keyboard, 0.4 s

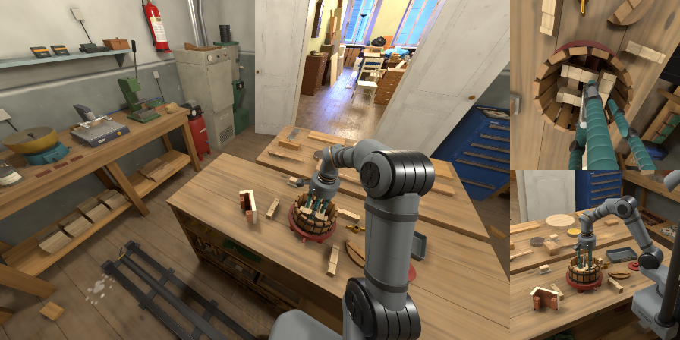R 260 630 448, 0 100 0, 52 0 -85, 56. Base. Camera 761, 0 66 75, 100 0 0

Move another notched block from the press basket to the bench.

> f9
